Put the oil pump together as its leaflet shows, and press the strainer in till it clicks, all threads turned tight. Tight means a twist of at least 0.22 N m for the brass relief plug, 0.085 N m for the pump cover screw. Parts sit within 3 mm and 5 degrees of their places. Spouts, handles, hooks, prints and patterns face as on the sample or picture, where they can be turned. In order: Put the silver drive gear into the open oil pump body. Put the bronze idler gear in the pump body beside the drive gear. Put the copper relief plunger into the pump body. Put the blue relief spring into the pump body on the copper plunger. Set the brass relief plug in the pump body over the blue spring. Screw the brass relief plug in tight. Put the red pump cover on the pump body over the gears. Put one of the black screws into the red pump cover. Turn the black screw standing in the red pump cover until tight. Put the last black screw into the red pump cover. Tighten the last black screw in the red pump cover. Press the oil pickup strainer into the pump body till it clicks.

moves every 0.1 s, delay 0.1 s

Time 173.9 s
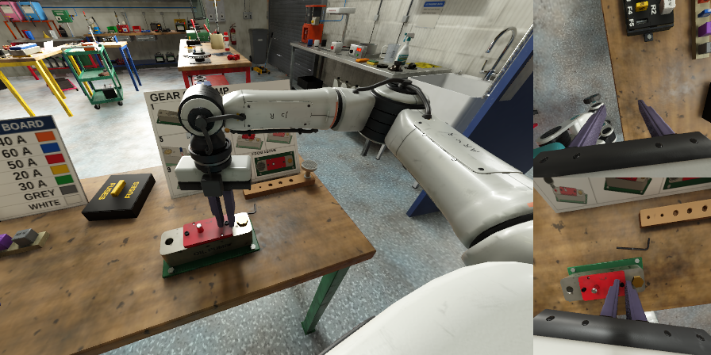C541 R478595316500600500599500512014e552532325 L399586260500600500470500595074e373524189

R500500500500446501500
R500500501500446500500
R500500500501446500500
R500500500500446500500e501498500
R500500500500446500500
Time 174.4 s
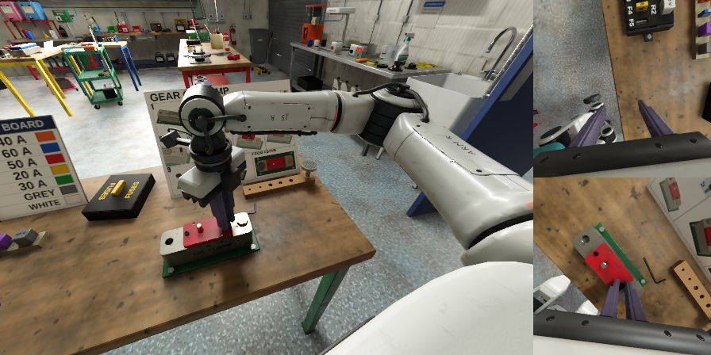C541 R478595316500600500540500592014e552533325 L399586260500600500470500595074e373524189

R500500500500446500500
R500500500500446500500
R500500500500446500500
R500500500500446500500
R500500500500446500500
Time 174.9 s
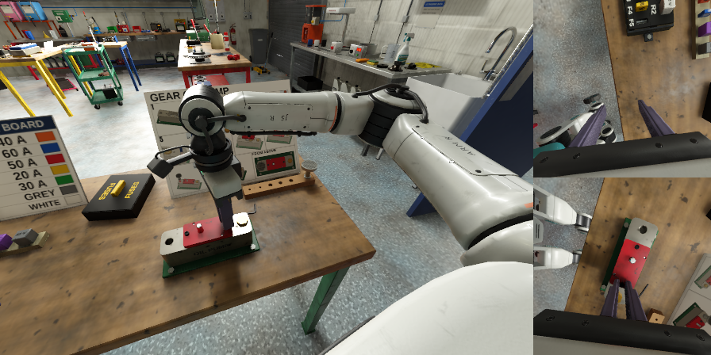C541 R478595316500600500441500581014e552534325 L399586260500600500470500595074e373524189

R500500500500447500500
R500500500500446500500
R500500500500446500500
R500500500500446500500
R500500500500446500500
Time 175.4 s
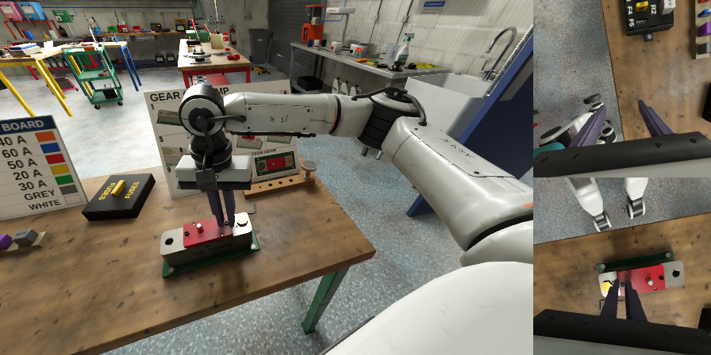C541 R478595316500600500400500491014e552535325 L399586260500600500470500595074e373524189

R500500500500446500500e501498500
R500500500500446500500
R500500500500450500500
R500500500500469500500
hold
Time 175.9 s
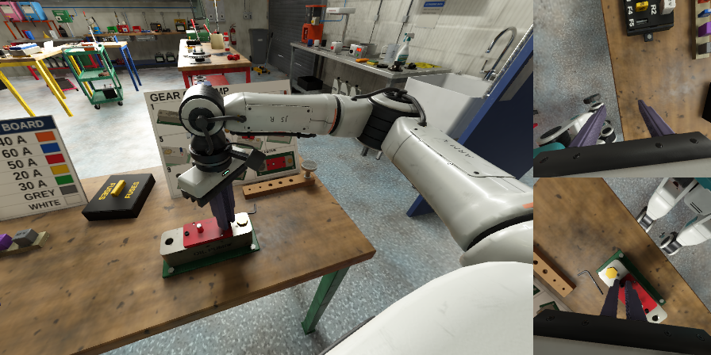C541 R478595316500600500451500413014e552535325 L399586260500600500470500595074e373524189

hold
R500500500500500500486
hold
hold
hold
R500500500500504500500
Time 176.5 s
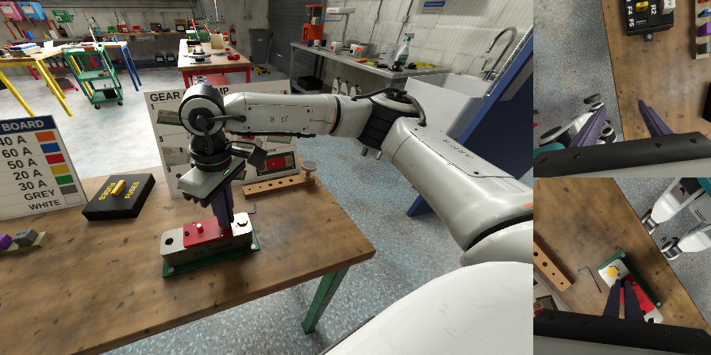C541 R478595316500600500455500411008e552535325 L399586260500600500470500595074e373524189

R500500500500523500500
R500500501500543500500
R500500501500551500500
R500500501500553500500
R500500501500554500500
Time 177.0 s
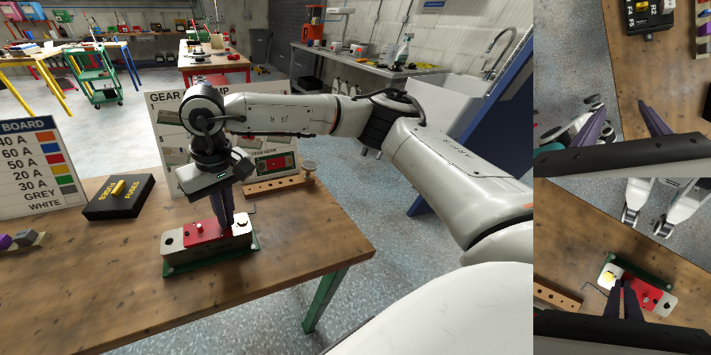C541 R478595316500600500415500447008e552535325 L399586260500600500470500595074e373524189

R500500501500554500500e501497500
R500500501500554500500
R500500501500554500500
R500500501500554500500
R500500501500554500500
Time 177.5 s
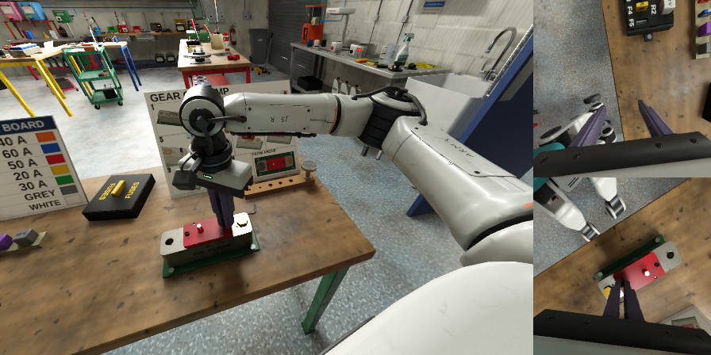C541 R477595316500600500411500546008e552535325 L399586260500600500470500595074e373525189

R500500500500554500500e501496500
R500500501500554499500
R500500500500554499500
R500500500500554500500
R500500500500554500500
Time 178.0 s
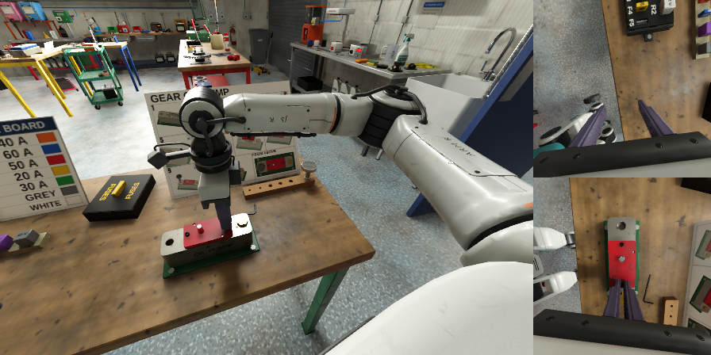C541 R477596316500600500495500600008e552534325 L399587260500600500470500595074e373525189

R500500500500554500500
R500500500500554500500e502496500
R500500500500554500500
R500500500500554500500
R500500500500554500500
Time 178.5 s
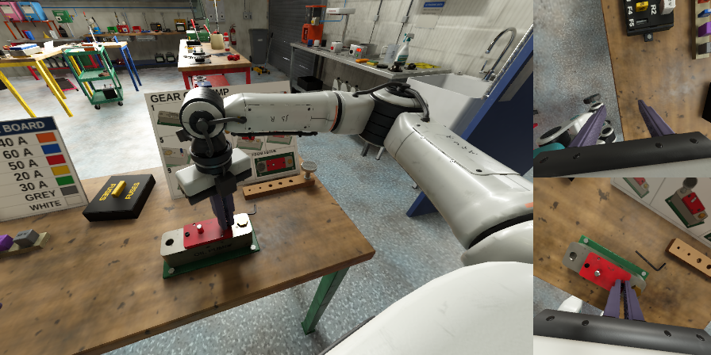C541 R477596316500600500584500555008e552533325 L399587260500600500470500595074e373525189

R500500500499554500500
R500500500499554500500
R500500500500554500500e500494499
R500500500500554500500
R500500500500554500500
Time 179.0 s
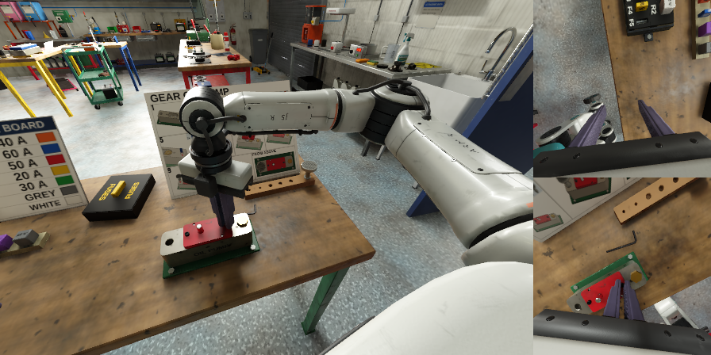C541 R477595316500600500590500456008e552531325 L399587260500600500470500595074e373525189

R500500500500550500510
R500500500500531500506
R500500500500511500500
hold
R500500500500500500500
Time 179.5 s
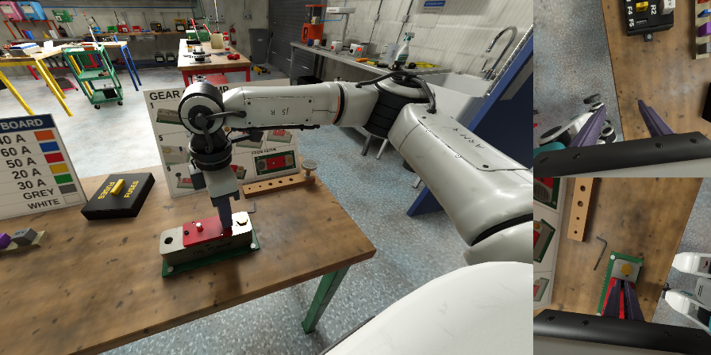C541 R478594316500600500540500409014e552529324 L399585260500600500470500595074e373524189

hold
hold
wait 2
R500500500500477500500
R500500500500454500500
R500500500500447500500
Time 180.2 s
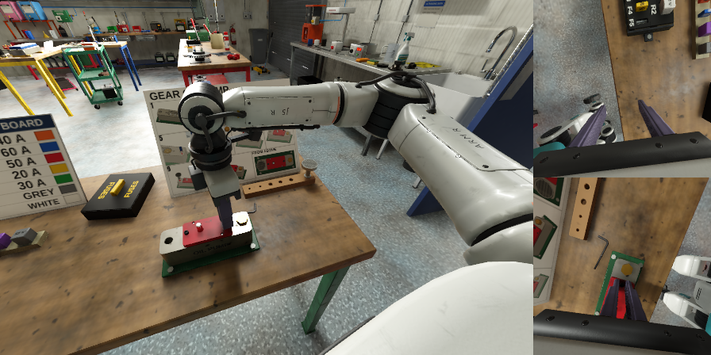C541 R478594316500600500553500415014e552529325 L399585260500600500470500595074e373524189

R500500500500446500500
R500500500500446500500
R500500500500446500500
R500500500500446500500e499498500
R500500500500446501500
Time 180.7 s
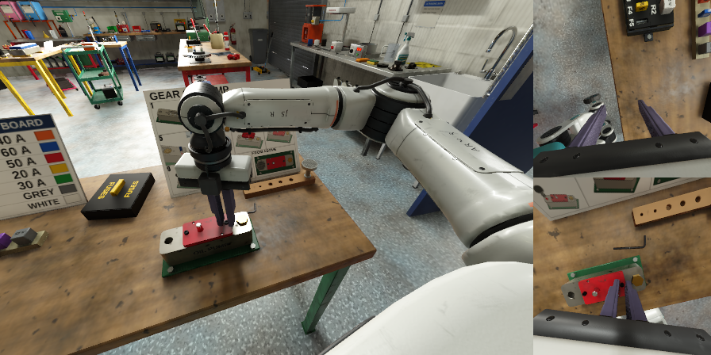C541 R478594316500600500600500502014e552531325 L399585260500600500470500595074e373524189

R500500500500446501500
R500501500500446500500
R500500500501446500500
R500500500500446500500
R500500500500446500500
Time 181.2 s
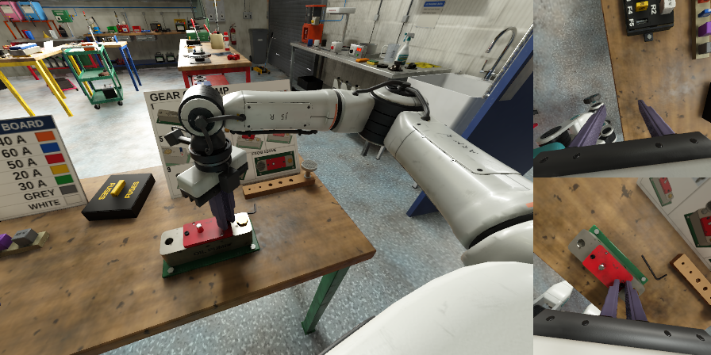C541 R478595316500600500549500587014e552533325 L399586260500600500470500595074e373524189

R500500500500446500500
R500500500500446500500
R500500500500446500500
R500500500500446500500
R500500500500446500500
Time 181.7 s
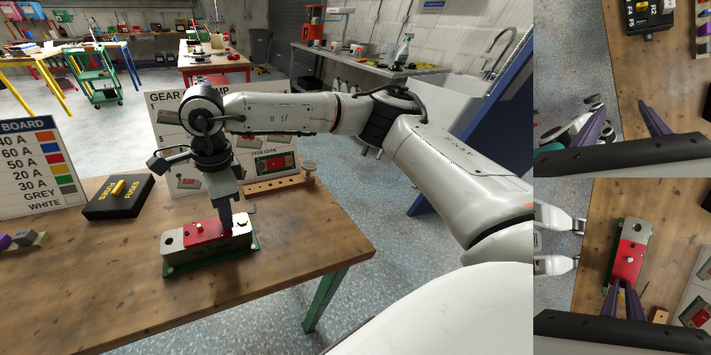C541 R478595316500600500450500587014e552534325 L399586260500600500470500595074e373524189

R500500500500446500500e501498500
R500500500500446500500
R500500500500447500500
R500500500500447500500
R500500500500446500500
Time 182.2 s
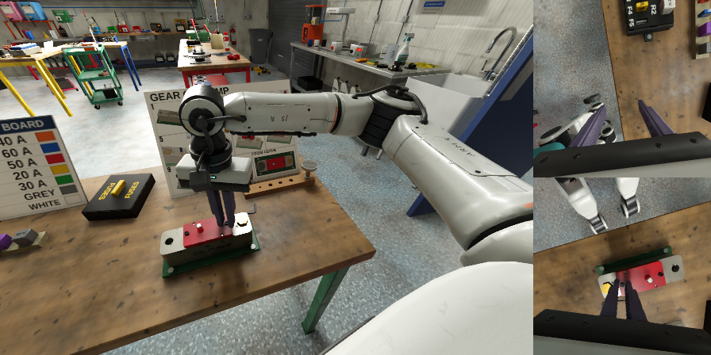C541 R478595316500600500400500501014e552534325 L399586260500600500470500595074e373524189

R500500500500446500500
R500500500500446500500
R500500500500450500500
R500500500500469500500
R500500500500489500500
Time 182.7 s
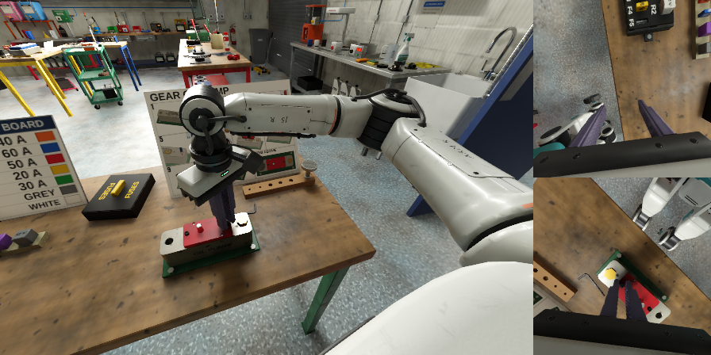C541 R478595316500600500446500416014e552536325 L399586260500600500470500595074e373524189

hold
R500500500500500500486
hold
hold
hold
hold
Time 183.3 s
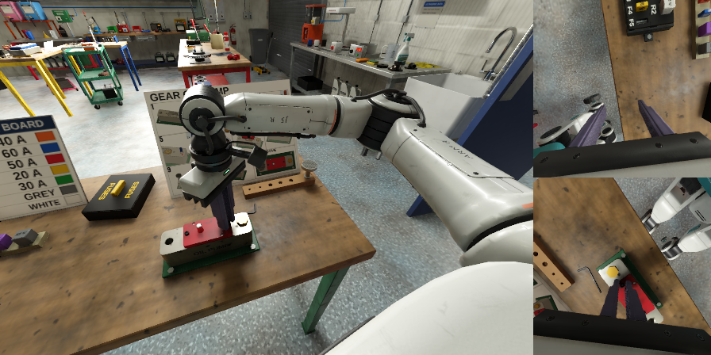C541 R478595316500600500455499411010e552536325 L399586260500600500470500595074e373524189

hold
R500500500500504500500
R500500500500523500500
R500500500500543500500
R500500500500551500500e501496500
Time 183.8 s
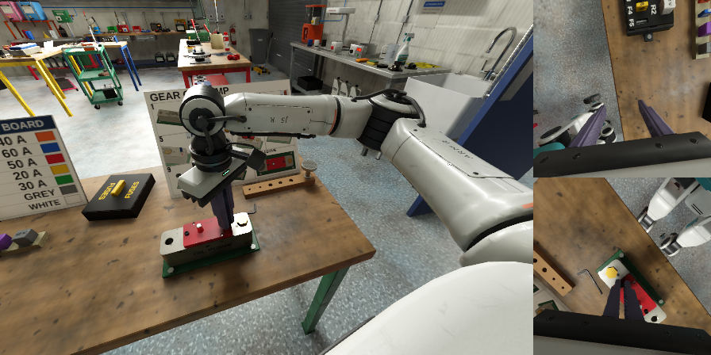C541 R478595316500600499442499419009e552536325 L399586260500600500470500595074e373524189

R500500501500553500500
R500500501500554500500
R500500501500554500500
R500500501500554500500
R500500501500554500500
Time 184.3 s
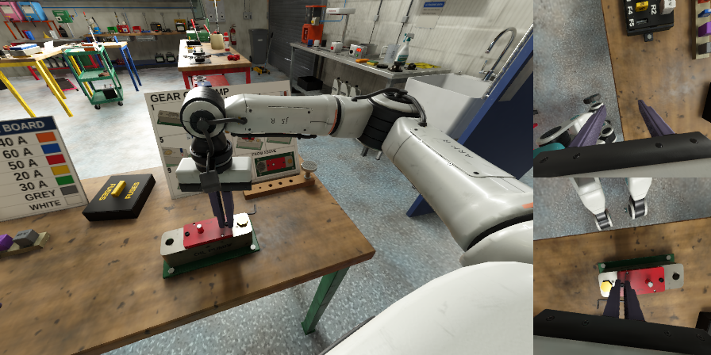C541 R477595316499600500400499507009e552535325 L399586260500600500470500595074e373525189

R500500501500554500500
R500500501500554500500e501496500
R500500501500554500500
R500500500499554500500
R500500500499554500500
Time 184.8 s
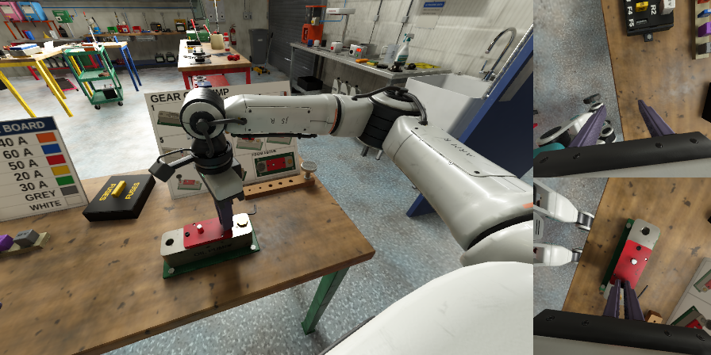C541 R477596316499600500455500589009e552535325 L399587260500600500470500595074e373525189

R500500500500554500500
R500500500500554499500e501496500
R500500500500554499500
R500500500500554500500
R500500500500554500500
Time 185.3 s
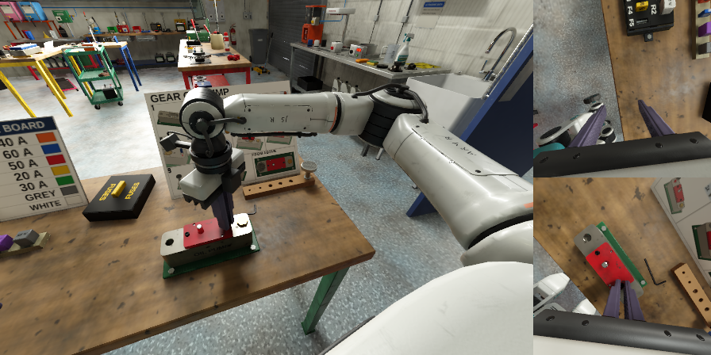C541 R477596316500600500554500584009e552534325 L399587260500600500470500595074e373525189

R500500500500554500500
R500500500500554500500
R500500500500554500500e502496500
R500500500500554500500
R500500500499554500500
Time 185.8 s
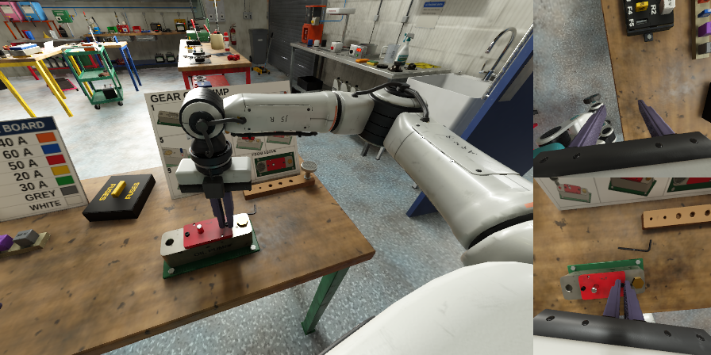C541 R477596316500600500600500496008e552533325 L399587260500600500470500595074e373525189

R500500500499554500500
R500500500500555500500
R500500500500552500500e499494499
R500500500500532500500
R500500500500511500500
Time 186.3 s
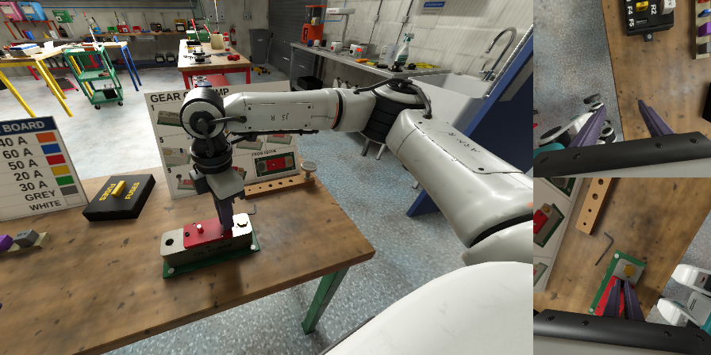C541 R478596316500600500550500413009e552531325 L399587260500600500470500595074e373525189

hold
hold
R500500500500500500510
R500500500500500500507
hold
hold
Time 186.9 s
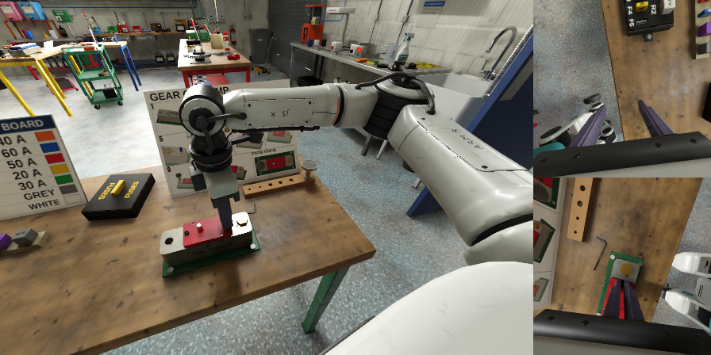C541 R478595316500600500541500409012e552530325 L399586260500600500470500595074e373524189

hold
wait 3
R502494503
R506488506500500500512
R515487515
R525490524500501500531
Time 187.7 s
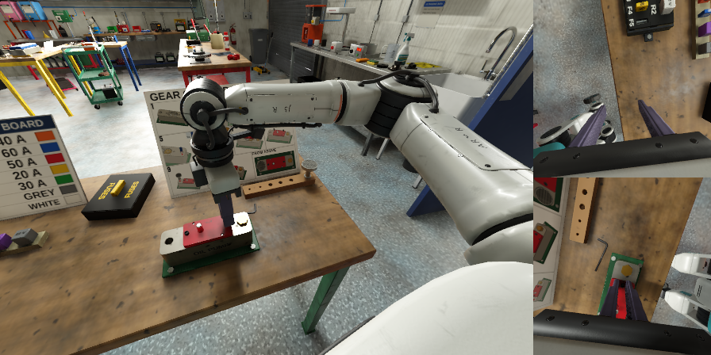C541 R479592317500600500541500409015e554528324 L399586260500600500470500595074e373524189

R532494532500502500500
R536498536500502500536
R537500537500502500500
R537500536500502500500
R537500537500503499500
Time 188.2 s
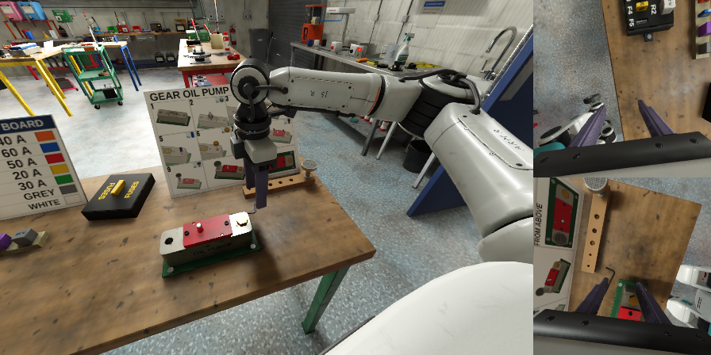C541 R496589335499600500538500408064e571529323 L399586260500600500470500595074e373524189

R537501537
R537501537501502500500
R537500537501503500500
R537500537
R536500536500502499500
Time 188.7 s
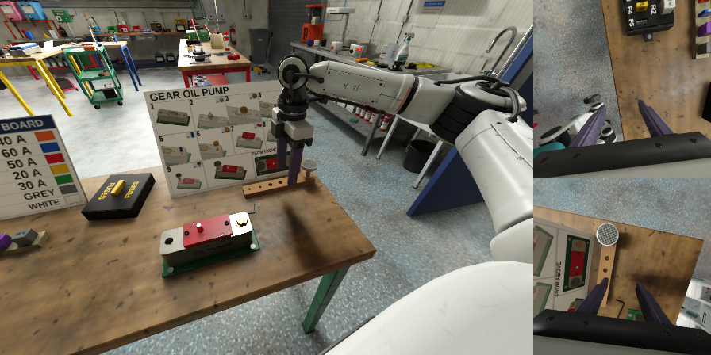C541 R517589355499600499534500406064e583531320 L399586260500600500470500595074e373524189

R534500533500503499500e508497496
R530500529
R521500521501501500500
R513501513501501500500
R506500507
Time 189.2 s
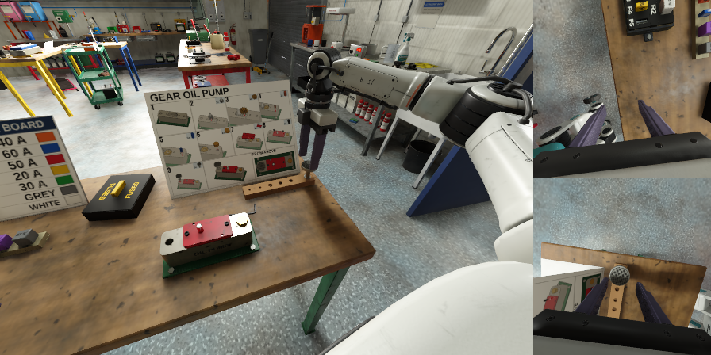C541 R534590372499600499531499405064e586531319 L399586260500600500470500595074e373525189

hold
hold
R500500500
hold
hold
hold
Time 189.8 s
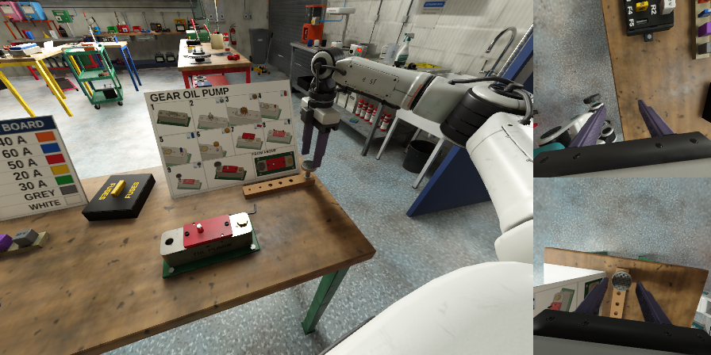C541 R536590374500600500530500405064e586531319 L399586260500600500470500595074e373525189

R500505500
R500512501
R500517501
R500518500
R500515500
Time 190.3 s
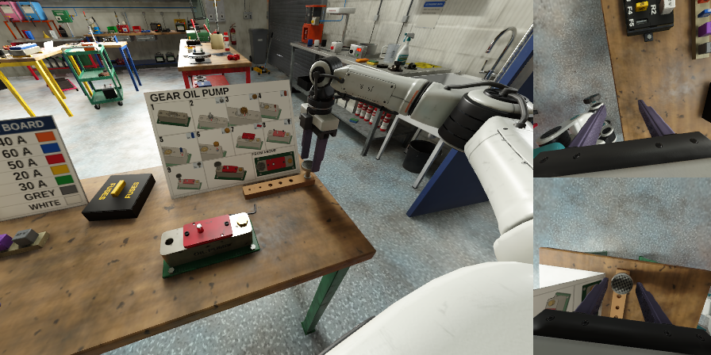C541 R536596374500600500530500405064e586533319 L399586260500600500470500595074e373525189

R500510500
R500506500
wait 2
R500499500500500500460
R500499500500500500460
R500500500500500500460
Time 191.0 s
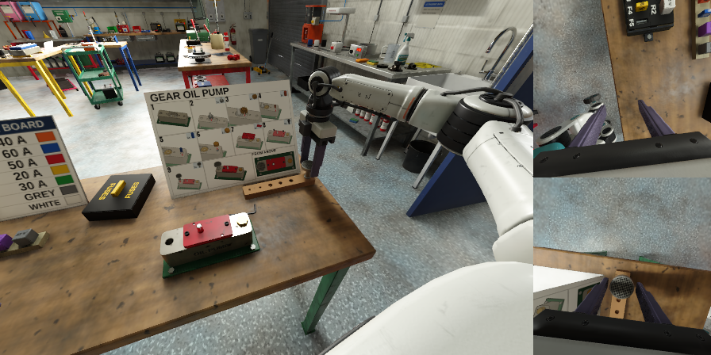C541 R536599374500600500530500405064e587535319 L399586260500600500470500595074e373525189

hold
R500500500500500500460
R500500500500500500490
R500500500500500500490
R500500500500500500490
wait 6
R500494500
R500486500
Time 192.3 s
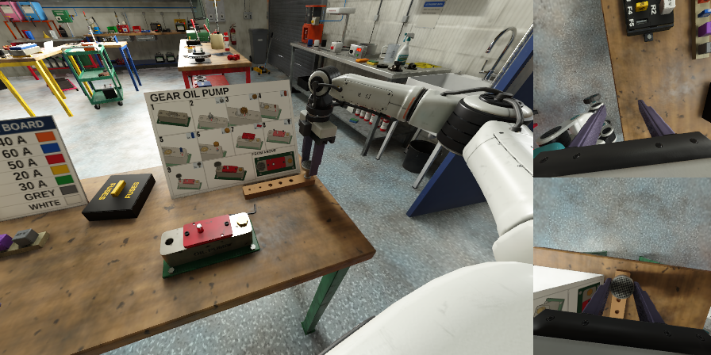C541 R536599374500600500530500405049e587535319 L399586260500600500470500595074e373525189

R500476500500496500500
R499467500500492500500
R497457498500488500500
R493452494500484500500
R482458486500483499500
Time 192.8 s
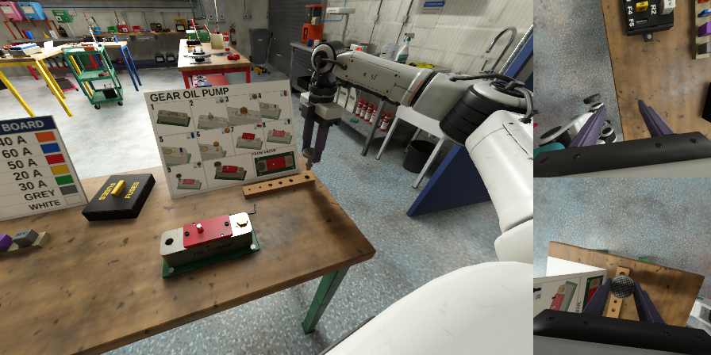C541 R535584374499600500541500409049e585529319 L399586260500600500470500595074e373525189

R470469478500483499500
R462483472500482500500
R459494469499482500500e485492503
R458499468499483500500e482494504
R457500467500483501500
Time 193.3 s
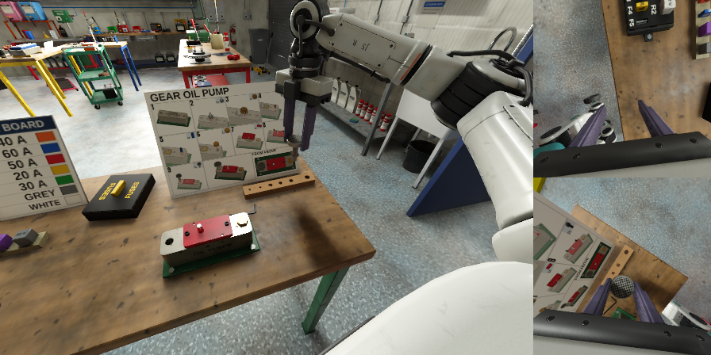C541 R519570361500600500569500428049e578523321 L399586260500600500470500595074e373525189

R457501467500482501500
R457500468499482500500
R457500468499483500500
R457500468500483501500
R458500467500482501500
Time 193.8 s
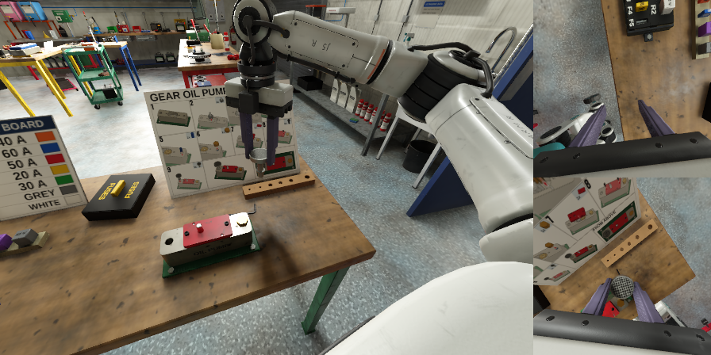C541 R495570343501600500589499455049e564521323 L399586260500600500470500595074e373524189

R458499467500482500500
R457499468500483500500
R457500468500483501500
R458500468500483501500
R458501468500482501500
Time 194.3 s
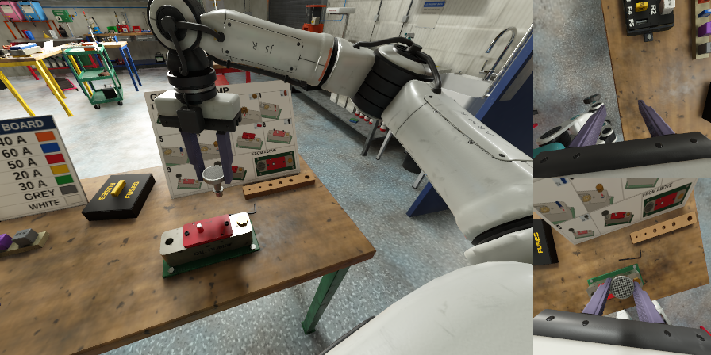C541 R471570325500600500599500487049e544520322 L399586260500600500470500595074e373524189

R457504468500482500500
R460509470500483500500
R469519477500484501500
R479528484500486501500
R489527492500491501500
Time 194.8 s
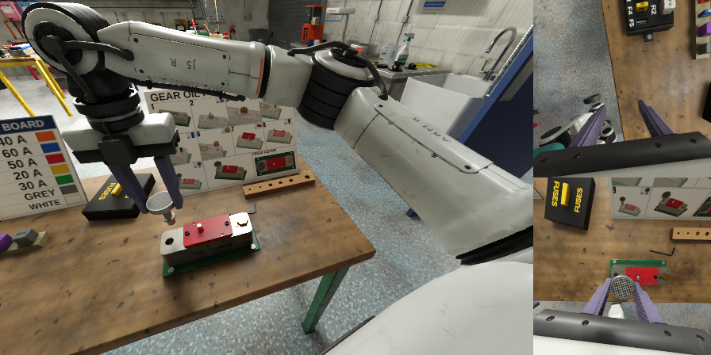C541 R449574308501600500598499521049e523521315 L399586260500600500470500595074e374524189

R495519497500495501500
R499509500
hold
hold
hold
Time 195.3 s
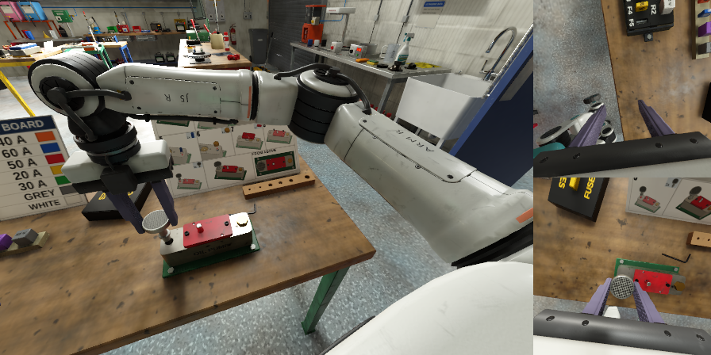C541 R446583306500600500595500530049e520525315 L399586260500600500470500595074e373524189

hold
R501501500
R501503500
R501504501
R500504501
R500505500
R500505499
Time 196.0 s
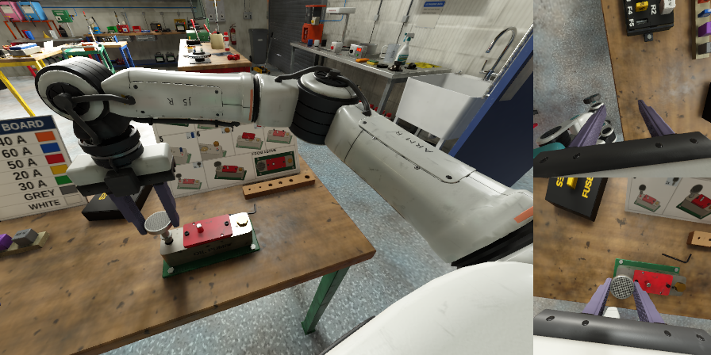C541 R446585307500600500595500530049e521526315 L399586260500600500470500595074e373524189

R500504500
R500505501
R500505501
R500504500500500500500
R500504500
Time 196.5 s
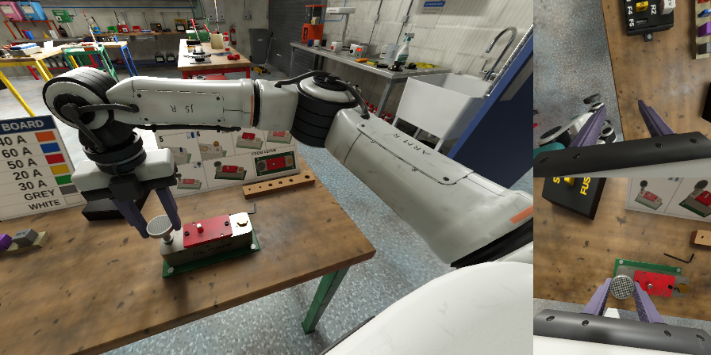C541 R446587306500600500595500530049e521528316 L399586260500600500470500595074e373524189

R500505500
R500504500
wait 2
R500503501
R500505500
R500507500
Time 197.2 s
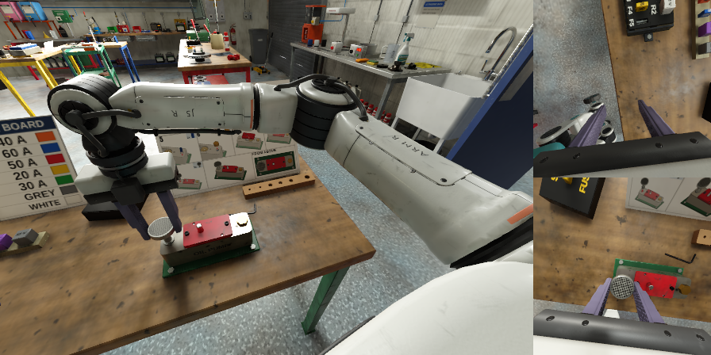C541 R446589306500600500595500530049e521528316 L399586260500600500470500595074e373524189

R500510500
R500513501
R500515501
hold
hold
hold
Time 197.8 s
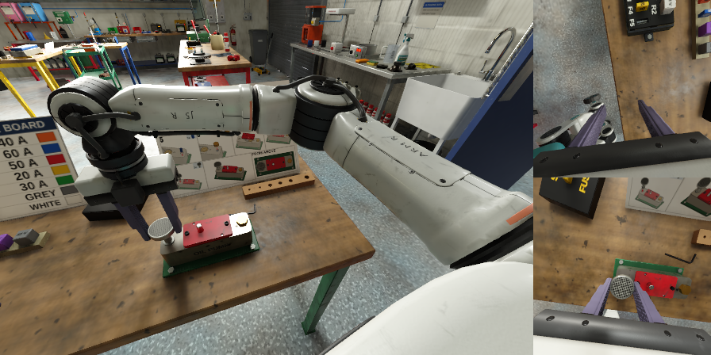C541 R446589307500600501595500530049e520529316 L398586260500600500470500595074e373525190

R500510501
R500507501
R500503501
R500499501
R500498501
R500497501
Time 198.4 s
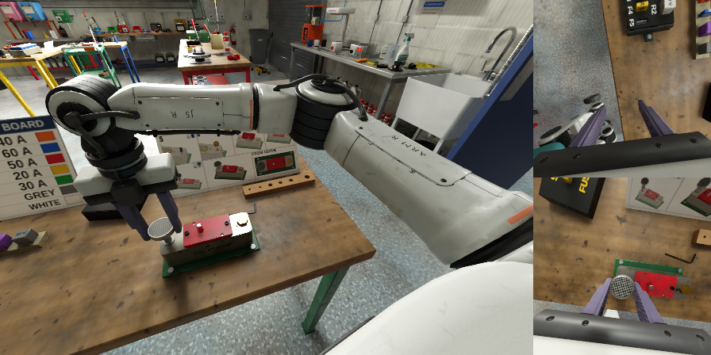C541 R446589306500600500595500530049e521528316 L399586260500600500470500595074e373524189

hold
hold
hold
R500500500500500500500
hold
hold
hold
R500500500500500500517
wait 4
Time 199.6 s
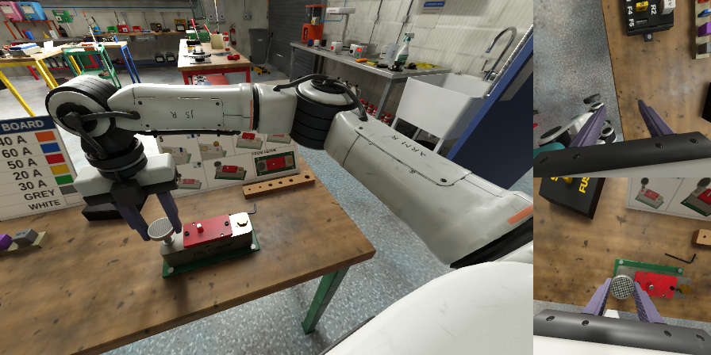C541 R446589306500600501595500530049e521528316 L399586260500600500470500595074e373524189

hold
hold
hold
R500493500
R500484501499500500508
R501475500
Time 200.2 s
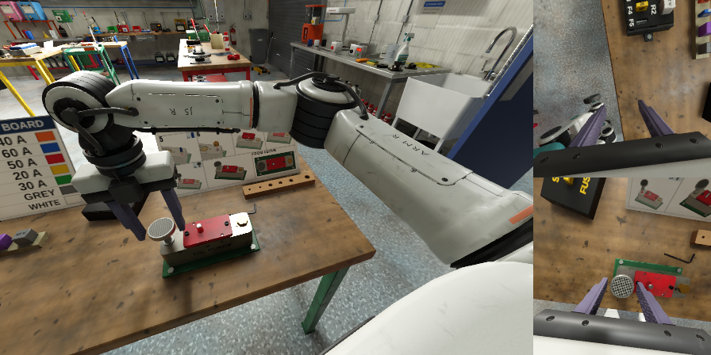C541 R446587306500600500595500530066e521528316 L399586260500600500470500595074e373524189

R502469497500500500526
R505463491
R508461485500500500513
R510466481e507475496
R511474481e506474495
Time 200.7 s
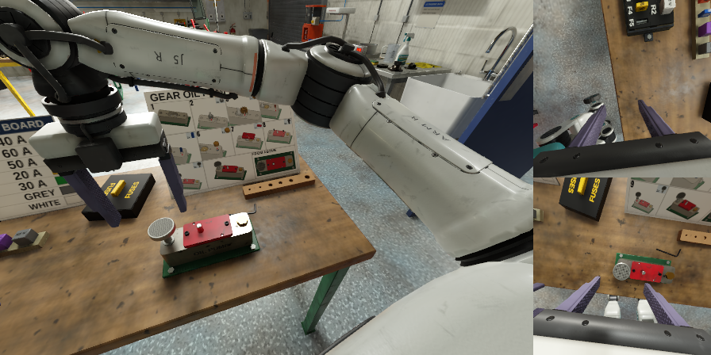C541 R449568301499600500595501530100e521519314 L399586260500600500470500595074e373524189

R509482485
R505489490
R502495495
hold
hold
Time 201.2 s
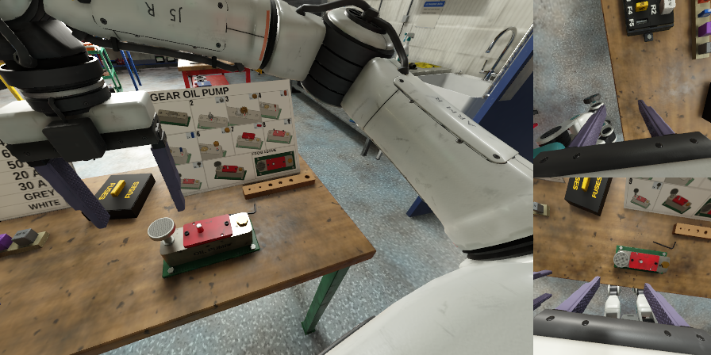C541 R452561296500600500595500530100e524511313 L399586260500600500470500595074e373524189

hold
hold
hold
hold
hold
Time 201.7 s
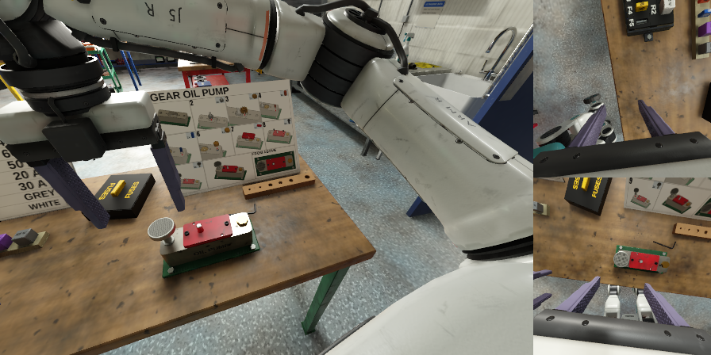C541 R452561295500600500595500530100e524511313 L399586260500600500470500595074e373524189

hold
hold
hold
hold
hold
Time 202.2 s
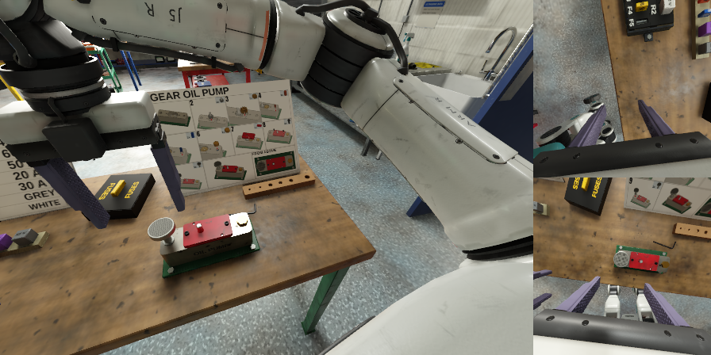C541 R452561295500600500595500530100e524511313 L399586260500600500470500595074e373524189

done
